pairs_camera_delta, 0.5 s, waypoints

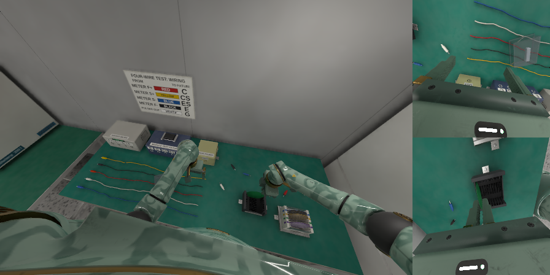R 296 276 707, 0 66 75, -21 74 -64, 8. L -73 189 701, 0 65 76, -97 -17 15, 110. Base. Camera 869, 0 -65 -76

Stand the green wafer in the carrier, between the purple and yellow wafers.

R: position x=-17 y=+7 z=+27 rotation rx=+0.5 ry=+0.0 rz=+0.0 grip=+1 | L: position x=+0 y=+0 z=+0 | base forward=+0 left=+0 turn_left=+0.0
